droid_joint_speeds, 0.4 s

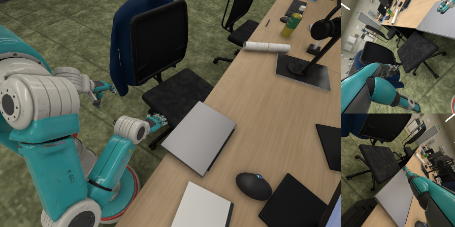R joints -38 27 16 141 24 -64 13, 205 -220 897, 0 0 -100, 100 0 0, 20, tips 37 69 49, 18 96 63, 2 101 67, -11 96 64, -26 82 55. L joints 12 2 -67 130 -27 -113 53, 205 -37 938, -1 0 -100, -100 0 1, 63, tips 10 8 81, 14 -69 82, 3 -70 83, -8 -70 80, -19 -69 68. Torso joints 429. Camera 0 -406 1414, 49 27 -83, 55 -83 6

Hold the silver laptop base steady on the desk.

[-0.02, 0.00, 0.01, 0.01, 0.00, 0.04, 0.00, 0.69, 0.000, 0.000, 0.000, 0.000, 0.000, 0.000, 0.000, 0.000, 0.000, 0.000, 0.000, 0.000, 0.000, 0.000, 0.000, 0.00, 0.00, 0.00, -0.01, -0.01, 0.00, 0.00, 0.00, 0.000, 0.000, 0.000, 0.000, 0.000, 0.000, 0.000, 0.000, 0.000, 0.000, 0.000, 0.000, 0.000, 0.000, 0.000, -0.091]
